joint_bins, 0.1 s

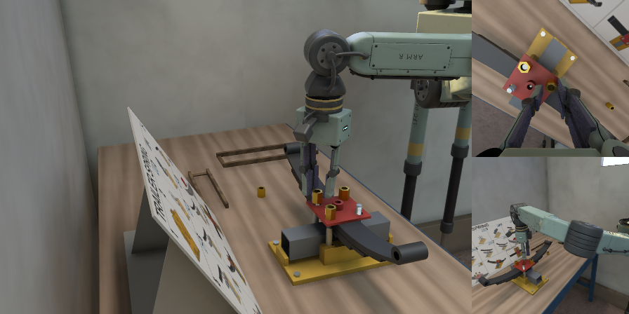R joints -61 111 86 93 70 93 -53, 740 111 137, 1 0 -100, 34 -94 0, 27. Torso joints 583. Base. Camera 1268 666 515, -49 -78 -39, -84 54 -3

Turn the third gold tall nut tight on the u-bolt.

129 131 131 126 124 126 88 57 128 128 128 128
